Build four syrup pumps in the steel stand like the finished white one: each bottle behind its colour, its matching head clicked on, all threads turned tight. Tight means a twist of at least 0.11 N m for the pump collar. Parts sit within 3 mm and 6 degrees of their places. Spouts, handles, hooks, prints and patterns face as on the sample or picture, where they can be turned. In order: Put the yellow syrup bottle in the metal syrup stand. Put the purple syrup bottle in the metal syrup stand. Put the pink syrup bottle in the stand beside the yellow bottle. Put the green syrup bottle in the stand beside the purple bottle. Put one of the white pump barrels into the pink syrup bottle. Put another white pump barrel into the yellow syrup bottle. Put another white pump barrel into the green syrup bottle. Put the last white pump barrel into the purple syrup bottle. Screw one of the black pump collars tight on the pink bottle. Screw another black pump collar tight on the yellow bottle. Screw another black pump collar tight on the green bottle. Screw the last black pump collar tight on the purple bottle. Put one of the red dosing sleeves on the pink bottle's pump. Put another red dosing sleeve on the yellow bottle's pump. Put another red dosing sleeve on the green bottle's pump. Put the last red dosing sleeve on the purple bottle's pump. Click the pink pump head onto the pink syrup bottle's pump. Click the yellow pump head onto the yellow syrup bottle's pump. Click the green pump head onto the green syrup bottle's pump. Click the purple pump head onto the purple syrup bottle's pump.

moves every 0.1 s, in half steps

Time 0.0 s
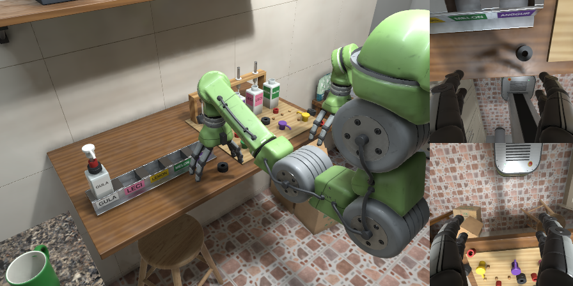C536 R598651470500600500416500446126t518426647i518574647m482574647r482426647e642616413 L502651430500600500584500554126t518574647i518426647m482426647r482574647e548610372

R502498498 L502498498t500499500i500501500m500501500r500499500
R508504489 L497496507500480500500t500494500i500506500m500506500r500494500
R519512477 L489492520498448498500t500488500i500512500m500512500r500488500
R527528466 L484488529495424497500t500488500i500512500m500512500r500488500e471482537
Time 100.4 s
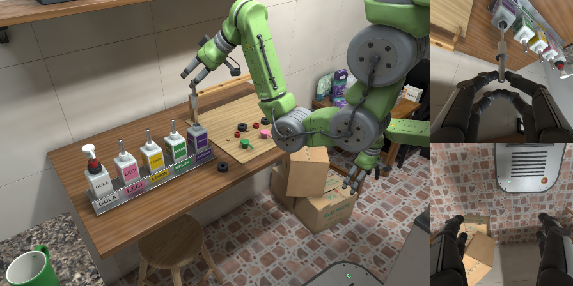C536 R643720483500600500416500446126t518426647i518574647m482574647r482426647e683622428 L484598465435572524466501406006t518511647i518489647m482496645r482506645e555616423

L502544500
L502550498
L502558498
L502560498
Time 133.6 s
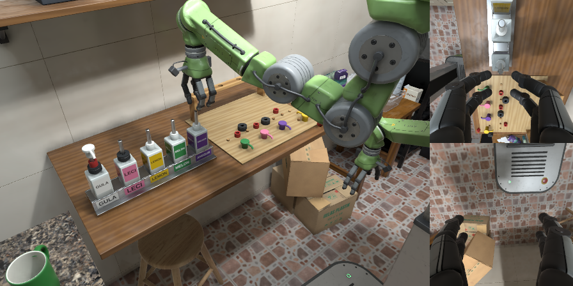C536 R643720483500600500416500446126t518426647i518574647m482574647r482426647e683621428 L491618469499600500434500575034t519525647i518475647m482475647r482525647e547581424

L586526566500428498500
L586530564500428498500e537530519
L586530564502430500500e541522518
Re500500500 L586532564502432500500e537524519
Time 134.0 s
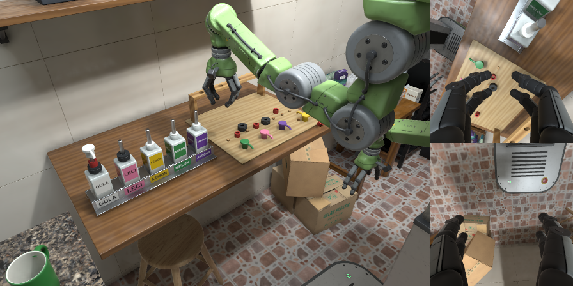C536 R643720483500600500416500446126t518426647i518574647m482574647r482426647e683622428 L509625484499600500406499533034t519525647i518475647m482475647r482525647e556587428

Re500496500 L586534564500432498500e531524522
Re498494502 L584538563500434498500e530522524
L582542563502436500500e531520522
L580544561502440500500
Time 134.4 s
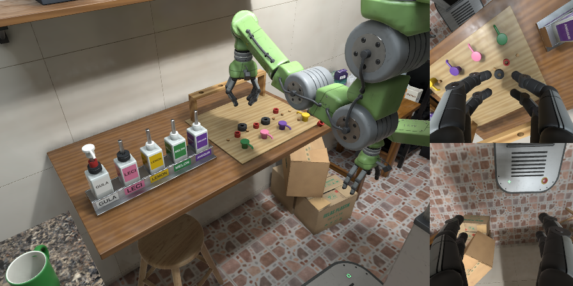C536 R643720483500600500416500446126t518426647i518574647m482574647r482426647e683621428 L526633498499600500401499487034t519525647i518475647m482475647r482525647e563592433

L579548559502442500500
L577554557502446500500
L575560556502450500500
Re500498500 L566564549502456500500e522536525
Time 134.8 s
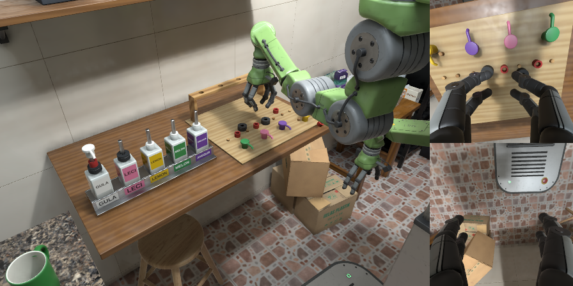C536 R643720483500600500416500446126t518426647i518574647m482574647r482426647e683621428 L542645510499600500413499451034t519525647i518475647m482475647r482525647e568601440

L554566541502464500500
L536558525502478500500
L518542512502488500500
L505522503
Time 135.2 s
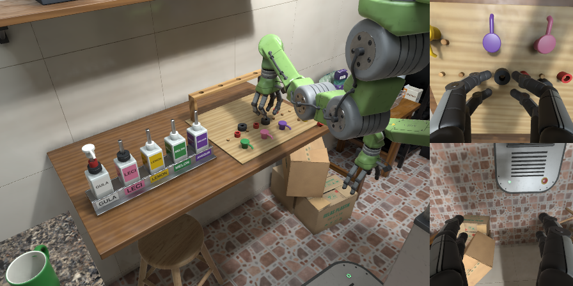C536 R643720483500600500416500446126t518426647i518574647m482574647r482426647e683621428 L549657515499600499421499438034t519525647i518475647m482475647r482525647e571606443

hold
hold
L499498496
L500502498
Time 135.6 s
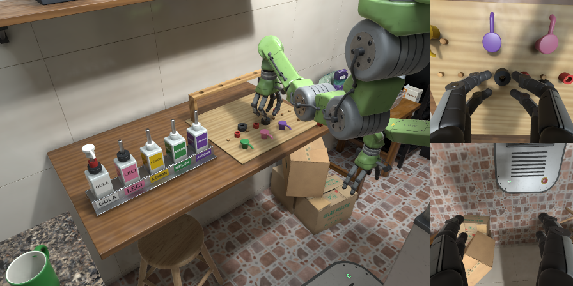C536 R643720483500600500416500446126t518426647i518574647m482574647r482426647e683621428 L549657515499600500421500439034t519525647i518475647m482475647r482525647e571607442

L499516496502502498500
L499530496
L499534496
L497526496t500497500i500503500m500503500r500497500
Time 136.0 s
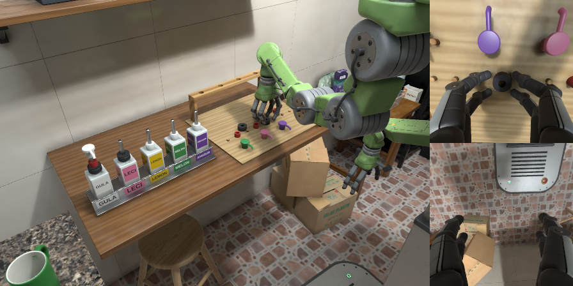C536 R643720483500600500416500446126t518426647i518574647m482574647r482426647e683621428 L549663515501600500421501439034t519525647i518475647m482475647r482525647e571609442

L499514496t500492500i500508500m500508500r500491500
Lt500498499i500504499m500504499r500496499
Lt500491497i500514495m500514495r500486495
L500498498t500497500i500503500m500503500r500497500
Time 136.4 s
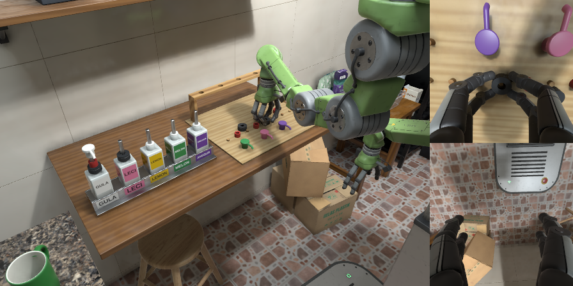C536 R643720483500600500416500446126t518426647i518574647m482574647r482426647e683621428 L549664515500600501421501439017t519517645i518484644m482484644r482516645e571610441

Lt500498501i500502501m500502501r500497501
Lt500500501i500501500m500501500r500498500
Lt500491496i500515494m500515494r500485494
Lt500483492i500526487m500526487r500474487
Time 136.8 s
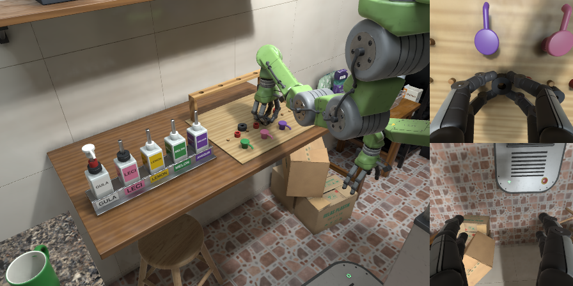C536 R643720483500600500416500446126t518426647i518574647m482574647r482426647e683621428 L549664515500600501421501439013t519515645i518486645m482486645r482514645e571610441

Lt500482491i500527486m500527486r500473485
L502496498i500524488m500524488
L500478498500498500500t499484492
L497460496500496500500
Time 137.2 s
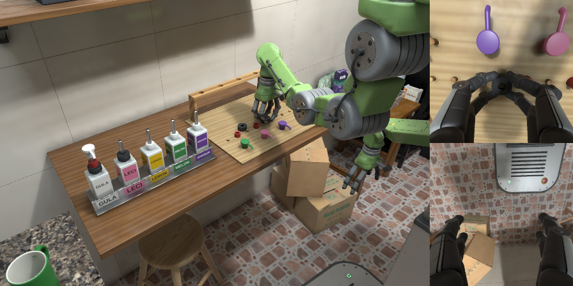C536 R643720483500600500416500446126t518426647i518574647m482574647r482426647e683621428 L549663515500600501421501439011t519514644i518487644m482488644r482513644e571610441

L488446486500486500500
L478440471500476500500r500475487
L461436455500462500500
L449434443498452500500
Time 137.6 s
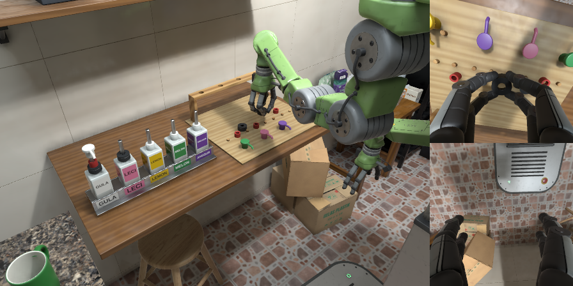C536 R643720483500600500416500446126t518426647i518574647m482574647r482426647e683621428 L543649508500600501436501423011t519514644i518487644m482488644r482513644e570607439

Re502500500 L440436434498444498500e481468468
Re500502500 L435440429498438498500e480458462
L433444427498432500500
L433446427498428500500
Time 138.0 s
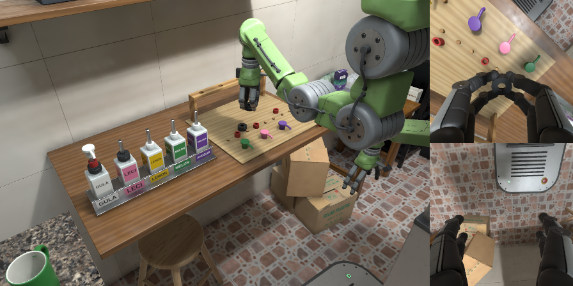C536 R643720483500600500416500446126t518426647i518574647m482574647r482426647e683621428 L529636494500600501477501403011t519514644i518487644m482488644r482513644e566600431

L433450427498426500500
L429452426498422500500
L425454426498420498500
L423456428498420498500
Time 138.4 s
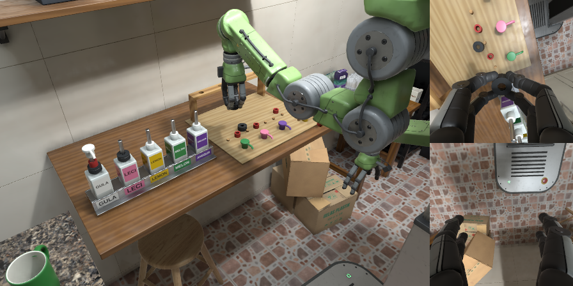C536 R643720483500600500416500446126t518426647i518574647m482574647r482426647e683621428 L514626479501600501533501406011t519514644i518487644m482488644r482513644e561593425

L421458431498420500500
L419462433498420500500
L418466435498420500500
L414470438498422500500
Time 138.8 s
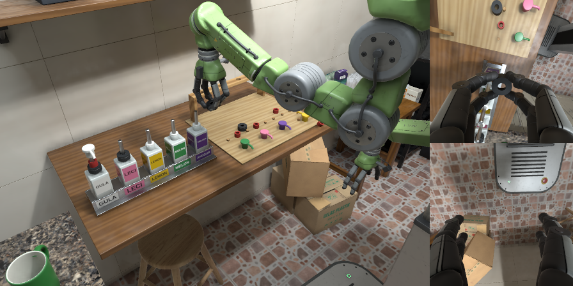C536 R643720483500600500416500446126t518426647i518574647m482574647r482426647e683621428 L496619465501600500580500440011t519514644i518487644m482488644r482513644e554584421

L412474438498424502500
L410476440498428502500
Re500502500 L409480443500432502500e440476493
L407484445500434502500e436474491
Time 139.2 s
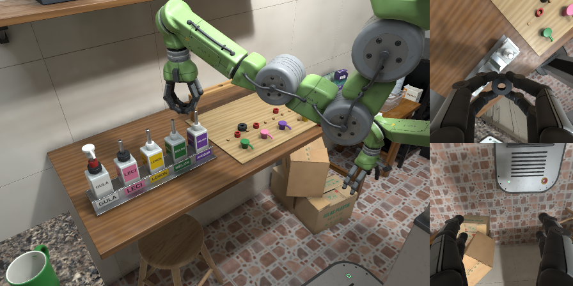C536 R643720483500600500416500446126t518426647i518574647m482574647r482426647e683621428 L476614452501600500599499488011t519514644i518487644m482488644r482513644e542579419

L405490447500440502500e430484492
L405494447500446502500e430488492
Re502504498 L414502452500454502500t499485493i501525487e432500492
L429508460500466502500
